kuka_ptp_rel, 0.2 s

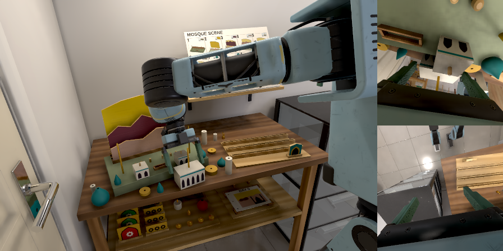R joints 100 38 -82 125 -86 97 -93, 341 -132 279, 0 0 -100, 0 100 0, 110. L joints 81 68 -101 85 -81 87 25, 314 475 57, -49 -9 -86, 18 -98 0, 110. Torso joints 505. Base. Camera -337 633 513, 88 -23 -41, -28 -96 -5

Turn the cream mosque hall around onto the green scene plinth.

R: PTP_REL {A1 -0.01, A2 -0.06, A3 -0.02, A4 -0.11, A5 -0.01, A6 0.00, A7 -0.05}
L: PTP_REL {A1 -0.55, A2 -0.52, A3 -0.11, A4 -0.84, A5 0.00, A6 -0.55, A7 -0.38}
